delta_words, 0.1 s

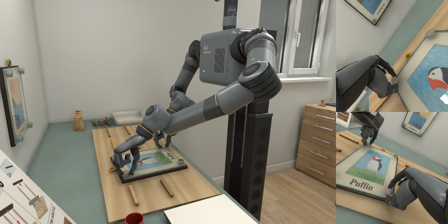R -22 383 950, 10 98 -19, -97 5 -25, 11, tips 16 27 123, 25 65 124, 6 45 63, -13 42 57. L -146 381 698, -1 98 -22, 97 6 23, 10, tips 17 -27 123, 25 -64 124, 6 -44 63, -14 -42 56. Base. Camera 425, 0 23 97, 100 0 0

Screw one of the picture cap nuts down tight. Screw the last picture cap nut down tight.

R left 1 up 3 near 3 tipaway 9 ccw 24 tipleft 8 open 3t500499500i500502500m500500500r500500500 L right 2 near 1 tipaway 11 ccw 24 tipleft 2 open 4t501502500i500498500m500500500r500500500 B500500500
